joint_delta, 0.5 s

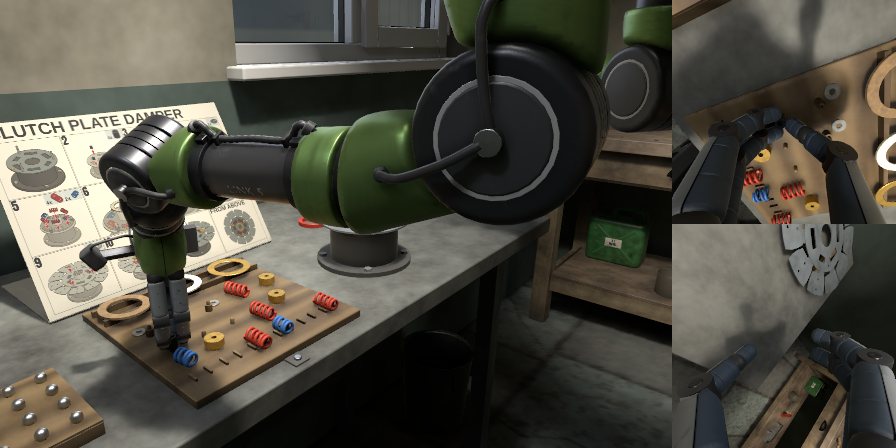R joints 33 -10 118 0 -110 0, 408 -434 149, 52 -33 -79, 66 -43 61, 60, tips 0 -39 145, 12 38 146, -12 38 146. L joints 11 -11 98 27 -56 135, 447 252 21, 0 0 -100, 91 -42 0, 2, tips 0 10 146, 12 -12 147, -12 -7 147. Torso joints 795. Base. Camera -85 524 347, 64 -70 -32, -74 -68 -1

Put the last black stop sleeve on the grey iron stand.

R500500500500500500501t500500499i500500500m500500500 L466496553478461541498t500495498i500505498m500503498 B500500500
